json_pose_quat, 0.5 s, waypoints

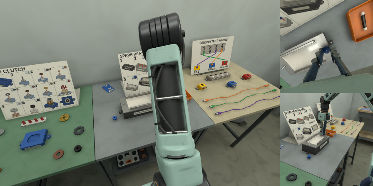R 541 -179 95, -1 1 -100, -16 -99 -1, 26. Base. Camera -1 110 650, 71 -22 -67, -30 -95 0
{"arm": {"position": [0.541, -0.179, 0.095], "rotation": [0.006, -0.997, 0.082, 0.004], "gripper": 0.026}, "base": [0.000, 0.000, 0.000]}

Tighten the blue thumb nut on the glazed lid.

{"arm": {"position": [0.541, -0.178, 0.093], "rotation": [0.003, -0.995, 0.099, 0.006], "gripper": 0.044}}
